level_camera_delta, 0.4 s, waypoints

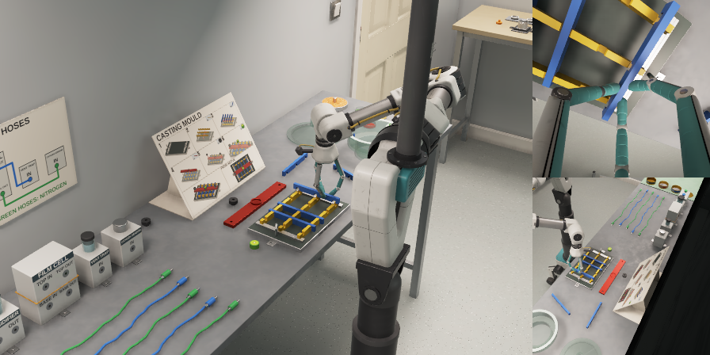R 198 1235 2006, 5 99 11, 57 -12 81, 15, tips 0 -8 200, 14 9 200, -14 9 201. Base. Camera 1298, 0 51 86, 100 0 0

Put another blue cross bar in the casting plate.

R500504500500500500486t500517494i497487497m502488498 B500500500
